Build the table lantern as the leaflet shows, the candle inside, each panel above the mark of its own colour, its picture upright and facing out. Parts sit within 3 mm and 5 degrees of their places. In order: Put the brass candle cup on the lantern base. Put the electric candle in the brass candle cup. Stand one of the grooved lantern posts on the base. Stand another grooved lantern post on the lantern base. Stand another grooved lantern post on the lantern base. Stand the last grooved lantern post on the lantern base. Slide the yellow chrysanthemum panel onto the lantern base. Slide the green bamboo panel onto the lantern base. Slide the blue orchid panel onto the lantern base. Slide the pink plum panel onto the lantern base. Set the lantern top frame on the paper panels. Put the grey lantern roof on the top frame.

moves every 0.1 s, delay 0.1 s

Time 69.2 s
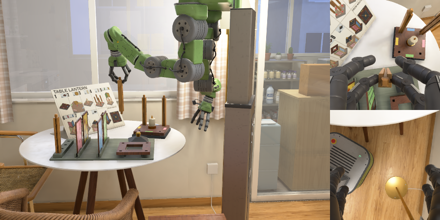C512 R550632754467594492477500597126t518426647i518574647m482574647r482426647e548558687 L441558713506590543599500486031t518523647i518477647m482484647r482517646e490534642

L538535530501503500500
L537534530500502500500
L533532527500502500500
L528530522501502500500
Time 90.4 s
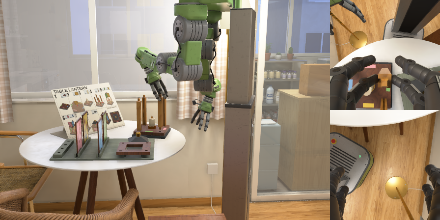C512 R550632754467594492477500597126t518426647i518574647m482574647r482426647e548558687 L496583722543590491480500402030t518523647i518477647m482483647r482517646e503531658

L500499499
hold
L500500499
L500501498
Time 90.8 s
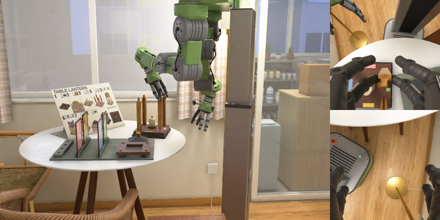C512 R550632754466594492477500597126t518426647i518574647m482574647r482426647e548558687 L496583722543590491481500402030t518523647i518477647m482483647r482517646e503531658

L500502498501500499500
L499503498
L499503498501499500500
L500501499501499500500
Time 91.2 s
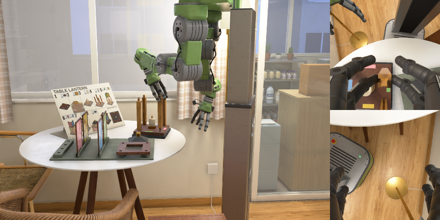C512 R550632754466594492477500597126t518426647i518574647m482574647r482426647e548558687 L495584721544590492481501402030t518523647i518477647m482483647r482517646e503532658

L501500499
hold
hold
hold
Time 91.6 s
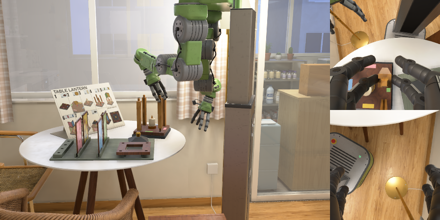C512 R550632754466594492477500597126t518426647i518574647m482574647r482426647e548558687 L495584722544590493481501402030t518523647i518477647m482483647r482517646e503533657

hold
L501499498
L501499497
hold
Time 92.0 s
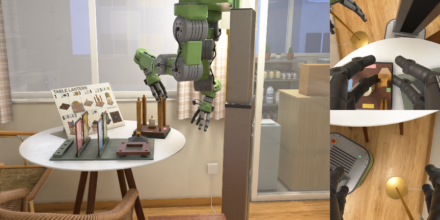C512 R550632754466594492477500597126t518426647i518574647m482574647r482426647e548558687 L495584721544590493481501402030t518523647i518477647m482483647r482517646e503533657

hold
hold
L500500500
L500502500500499500500
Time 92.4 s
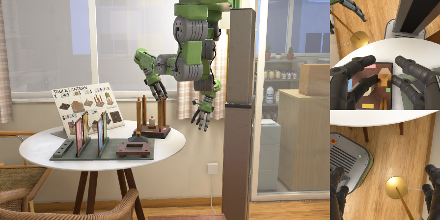C512 R550632754466594492477500597126t518426647i518574647m482574647r482426647e548558687 L495584721544590493481501402030t518523647i518477647m482483647r482517646e503533657

L501503500
L501505499500499501500e501499499
Re500503499 L501507499e501497499
L501508499
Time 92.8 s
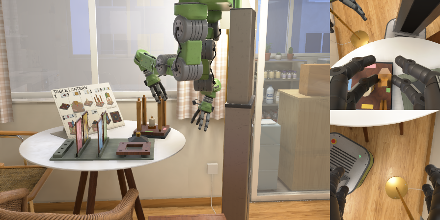C512 R550632754467594492477500597126t518426647i518574647m482574647r482426647e549558687 L495586722543590493483501402030t518523647i518477647m482483647r482517646e503533657

L501508499
L500505499
hold
L501501498
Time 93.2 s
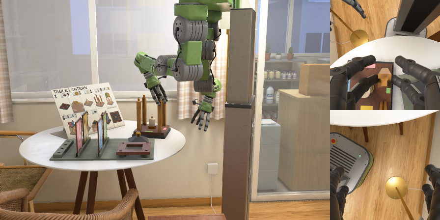C512 R550632754467594492477500597126t518426647i518574647m482574647r482426647e548559687 L495589722543590493483501402030t518523647i518477647m482483647r482517646e503534657

hold
hold
Lt500501500i500499500m500492500r500508500
Lm500490500r500510500
Lm500491499r500509499
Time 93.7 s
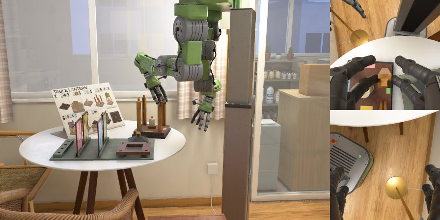C512 R550632754466594492477500597126t518426647i518574647m482574647r482426647e548559687 L495589722543590493483501402031t518523647i518477647m482483647r482518646e503534657

Lm500493500r500506500
Lm500499500r500501500
Lr500499501
Lm500502500
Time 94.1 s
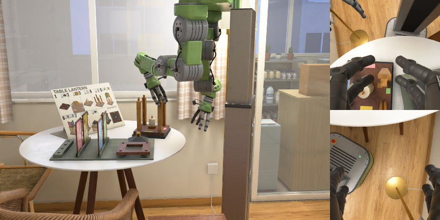C512 R550632754466594492477500597126t518426647i518574647m482574647r482426647e548559687 L495589721543590493483501401032t518524647i518476647m482474647r482526647e503534657

hold
Lr500499500
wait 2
L500493499t500499500i500501500m500501500r500499500
L500486499
L498476498501502500500r500499500e498486501
L493470496500503501500m500501500e497483502
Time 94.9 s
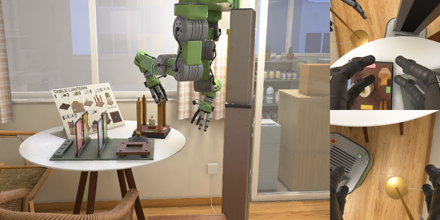C512 R550632754466594492477500597126t518426647i518574647m482574647r482426647e548559687 L495587722543590494483501401031t518524647i518476647m482476647r482524647e503532657

Re500502500 L483471493500507502500e494480503
Re500505499 L474479489501511504500e491480504
L464490485501515505500e488487503
L457498482502518506500e486493503
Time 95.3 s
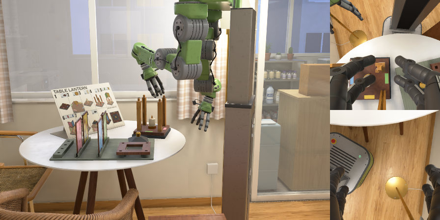C512 R550632754466594492477500597126t518426647i518574647m482574647r482426647e548559687 L489577719540591491474502404030t518523647i518477647m482476647r482524647e501525658

L453504480502520506500e485498502
L453505480503520506500e485501500
Re500497501 L453505480503520506500
L454506480503520506500
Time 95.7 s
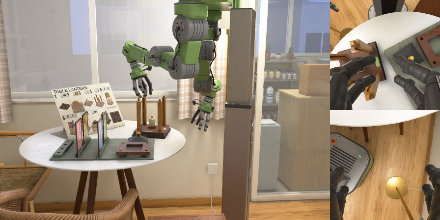C512 R550632754467594492477500597126t518426647i518574647m482574647r482426647e548560687 L470577712530594484449502414030t518523647i518477647m482477647r482524647e495523658

L454505480504519506500
L453507480504519506500e486511494
Re500500500 L453506480505520506500e486509493
L453506480505520505500
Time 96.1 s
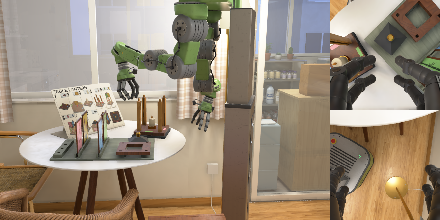C512 R550632754466594492477500597126t518426647i518574647m482574647r482426647e548559687 L450580704518597483427501431030t518523647i518477647m482477647r482524647e488528657

L453506479506520505500e484509491
Re500498500 L452506480506520505500e483506490
L452506480506520505500
L452506480507520504500
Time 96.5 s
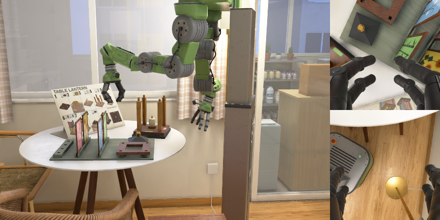C512 R550632754466594492477500597126t518426647i518574647m482574647r482426647e548558687 L430583696509599486411501454030t518523647i518477647m482477647r482524647e482530654

L453506480507520503500
L453506480507519503500
L457507482507517503500
L462509484506515503500
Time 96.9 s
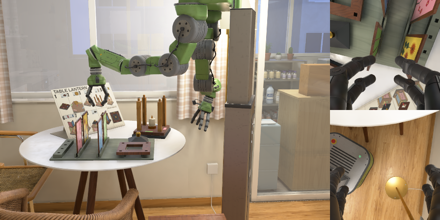C512 R550632754466594492477500597126t518426647i518574647m482574647r482426647e548558687 L410585688503600494402502481030t518523647i518477647m482477647r482524647e472534650

L472509488504512502500
L483508492503508502500
L493505497
L499502499
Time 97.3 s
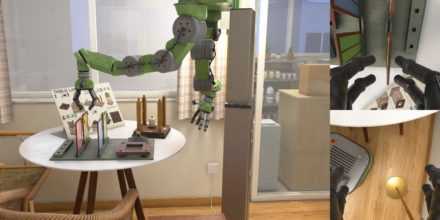C512 R550632754466594492477500597126t518426647i518574647m482574647r482426647e548558687 L397589683501600499400501498030t518523647i518477647m482477647r482524647e464533647

hold
hold
hold
hold
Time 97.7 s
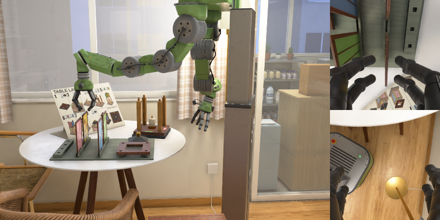C512 R550632754466594492477500597126t518426647i518574647m482574647r482426647e548558687 L397590683500600500400500499030t518523647i518477647m482477647r482524647e465534647

L501499500
L501499500
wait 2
L500509499t500495500i500505500m500505500r500495500
L499519499
L499530499t500495500i500505500m500505500r500495500
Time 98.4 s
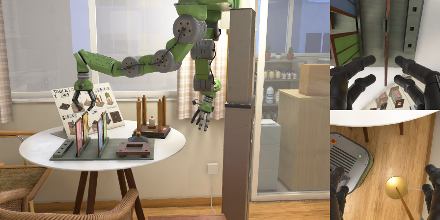C512 R550632754466594492477500597126t518426647i518574647m482574647r482426647e548558687 L397591683500600500400500499029t518522647i518477647m482477647r482523647e465534647

L499535499t500496499i500505499m500505499r500495499
L501536499t500488496i500517494m500516494r500483494
L501531499t500497499i500504499m500504499r500495499
L501522499t500502501i500497501m500498501r500502501
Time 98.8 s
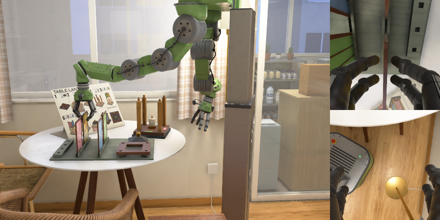C512 R550632754467594492477500597126t518426647i518574647m482574647r482426647e548558687 L396604683501600500400501499013t518515646i518486645m482485645r482515646e464538647

L501513499m500492503r500508503
Lm500495502
Lr500502501
hold
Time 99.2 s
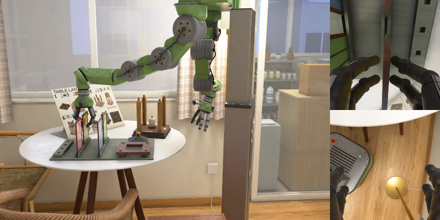C512 R550632754466594492477500597126t518426647i518574647m482574647r482426647e548558687 L396611683500600500400500499017t518516646i518484646m482484646r482517646e464539647

L501500499
hold
Lt500497500i500502500m500503500r500496500
Lt500495500i500504500m500505500r500494500
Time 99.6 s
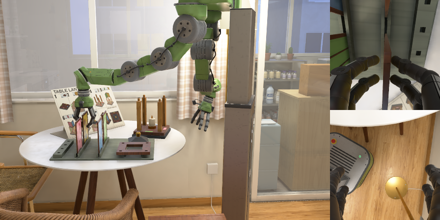C512 R550632754467594492477500597126t518426647i518574647m482574647r482426647e548558687 L396611683500600500400500499017t518516647i518483646m482483647r482517647e464539647

Lt500495500
Lt500495500i500505500m500505500r500494499
Lt500495500i500505500m500505500r500494499
Lt500495500m500505500r500494500
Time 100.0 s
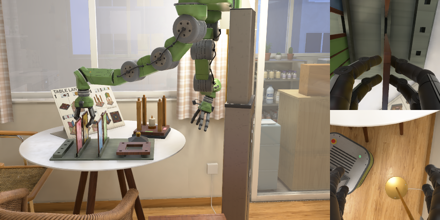C512 R550632754467594492477500597126t518426647i518574647m482574647r482426647e548558687 L396611683500600500400500499007t518510647i518488646m482488647r482511647e464539647

Lt500495500i500505500m500505500r500495500
Lt500495498i500507497m500508497r500493497
Lt500484491i500524487m500525486r500477486
Lt500474483i500538474m500539473r500463473
L501498500t500471480i500541470m500542468r500460469
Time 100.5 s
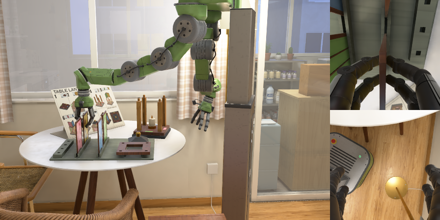C512 R550632754466594492477500597126t518426647i518574647m482574647r482426647e548558687 L396611683500600500400500499000t518507647i518491646m482491647r482507646e464539647

L501493500m500541469
L501486500
L502475501500498500500t500473481
L505464503500495500500
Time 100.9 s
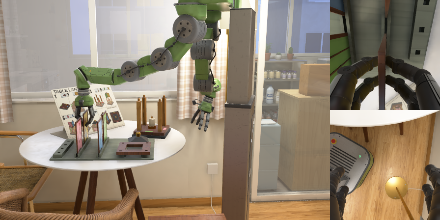C512 R550632754467594492477500597126t518426647i518574647m482574647r482426647e548558687 L396609683500600500400500499000t518505646i518491646m482492646r482506645e464539647

L510455506500490500500
L514450510500485500500
L518448515500479499500
L521448517500475499500
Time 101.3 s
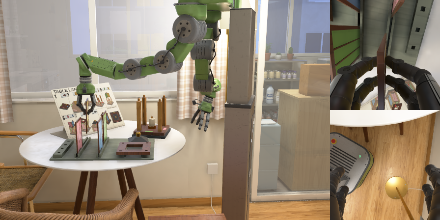C512 R550632754467594492477500597126t518426647i518574647m482574647r482426647e548558687 L399592686499600500401499486000t518505645i518491646m482492646r482506645e467536648

L522450518500474499500
L523453518500474499500
L523461518500474499500
L523470518500474499500
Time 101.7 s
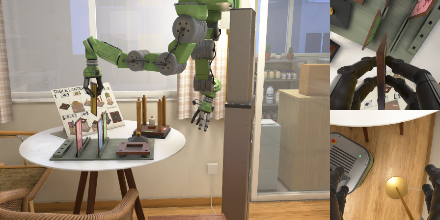C512 R550632754467594492477500597126t518426647i518574647m482574647r482426647e548558687 L408572693499600500412499452000t518505645i518491646m482492646r482506645e471526651

L523481518500473499500
L522489518500473499500
L522494517500474499500
L522494517500474499500
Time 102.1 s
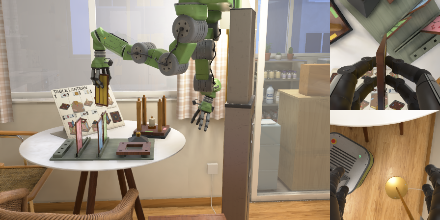C512 R550632754467594492477500597126t518426647i518574647m482574647r482426647e548558687 L417563701499600500436500423000t518505645i518491646m482492646r482506645e476519654

L523494518500474499500e510492508
L523494518500474499500e509496508
L522495517500474500500e509498508
L522496517500474500500e509499508
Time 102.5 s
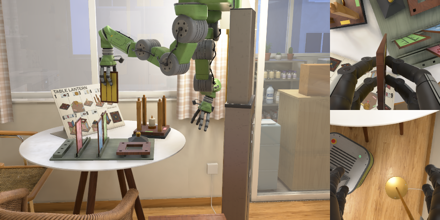C512 R550632754467594492477500597126t518426647i518574647m482574647r482426647e548558687 L426561709500600500468500405000t518505645i518491646m482492646r482506645e480515657

L522496517500474500500e509498508
L522495517500474500500e508499508
L522494517501474500500e508498508
L523495517501474499500e508498508
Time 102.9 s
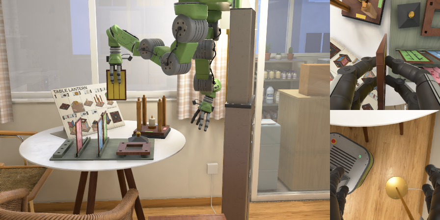C512 R550632754466594492477500597126t518426647i518574647m482574647r482426647e548558687 L434560716499600499505499400000t518505645i518491646m482492646r482506645e484515660

L522495517501474499500t500474483i500540470e508497508
L522495517500474500500e508496510
Re500503499 L522495518500474500500e508496510
L522495517500474500500e508495509
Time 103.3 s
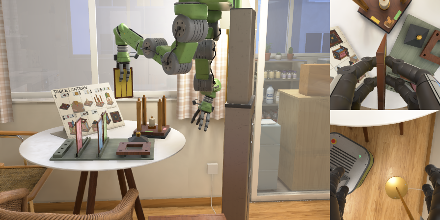C512 R550632754467594492477500597126t518426647i518574647m482574647r482426647e548558687 L443558724500600500541500409000t518505645i518491646m482492646r482506645e488514664

L522495517500474500500e508497509
L522494517501474500500e508496509
L523495517501474500500e508498510
L522494517501474500500e508496510
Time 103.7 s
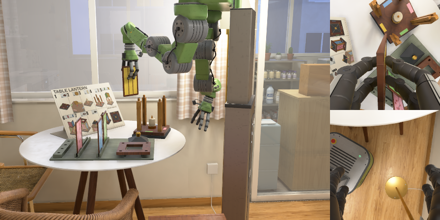C512 R550632754467594492477500597126t518426647i518574647m482574647r482426647e548558687 L452556732500600500571500430000t518505645i518491646m482492646r482506645e492512668

L522495517500474500500e508497511
L521497516500475500500e507497511
Re500500500 L519500514500478500500e507501510
Re500498500 L516503511501482500500e506504508
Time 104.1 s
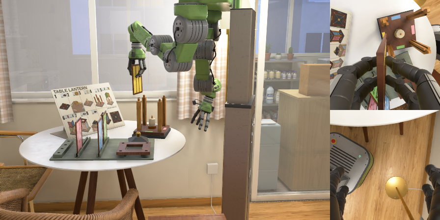C512 R550632754466594492477500597126t518426647i518574647m482574647r482426647e548558687 L461555739500600500592500461000t518505645i518491646m482492646r482506645e495511673

L511506507501488500500e504506505
Re500499500 L507507503501493500500e502506503
L503504500
L501501499500499500500
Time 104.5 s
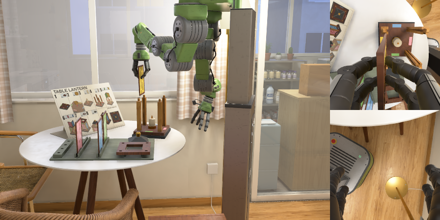C512 R550632754466594492477500597126t518426647i518574647m482574647r482426647e548558687 L466557743500600500598500479000t518505645i518491646m482492646r482506645e497513675

hold
hold
hold
hold
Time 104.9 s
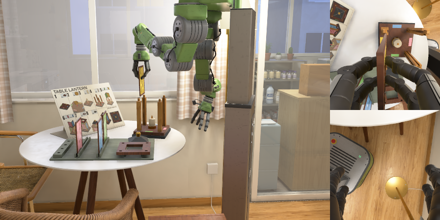C512 R550632754466594492477500597126t518426647i518574647m482574647r482426647e548558687 L466557743500600500598500480000t518505645i518491646m482492646r482506645e497513675

L500499497
hold
hold
hold
L501501499
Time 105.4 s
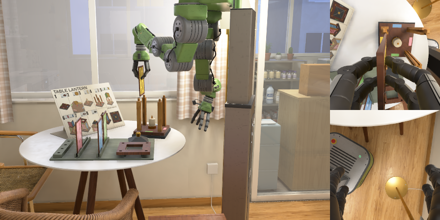C512 R550632754466594492477500597126t518426647i518574647m482574647r482426647e548558687 L466557743500600500598500480000t518505645i518491646m482492646r482506645e497513675

L501503498500500501500
L501506498501500502500
L501508498501501502500
L501509498
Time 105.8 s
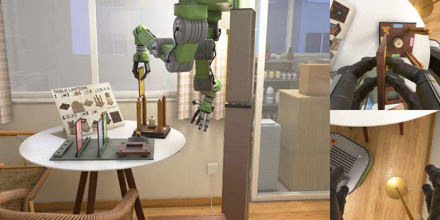C512 R550632754466594492477500597126t518426647i518574647m482574647r482426647e548558687 L466559743498600500598502480000t518505645i518491646m482492646r482506645e498514674

L501509498500500502500
L501509499
L501508499
L501506499
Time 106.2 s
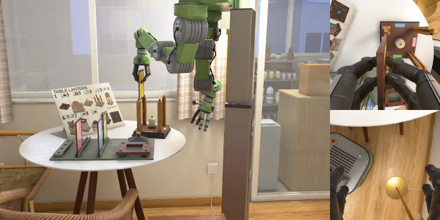C512 R550632754466594492477500597126t518426647i518574647m482574647r482426647e548558687 L466563743496600500598504479000t518505645i518491646m482492646r482506645e499518674

L501504498
hold
hold
hold
L501507499
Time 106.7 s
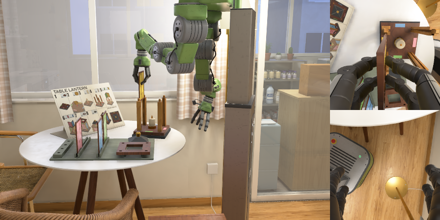C512 R550632754466594492477500597126t518426647i518574647m482574647r482426647e548558687 L466565743497600500598504479000t518505645i518491646m482492646r482506645e499519673

L500516499
L500526499
L501532499
L501536498501501500500m500541468
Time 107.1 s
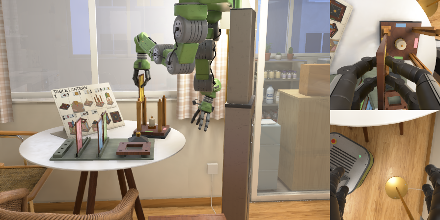C512 R550632754466594492477500597126t518426647i518574647m482574647r482426647e548558687 L466571743497600500598503479000t518505645i518491646m482492646r482506645e499523673

L501537498
L500537498
L501537499
L501536499
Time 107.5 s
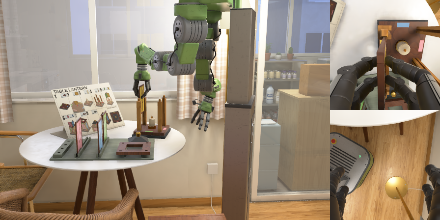C512 R550632754466594492477500597126t518426647i518574647m482574647r482426647e548558687 L466586743497600501598503479000t518505645i518491646m482492646r482506645e499531672

L501535499
L500530499
L500524499
L501515499
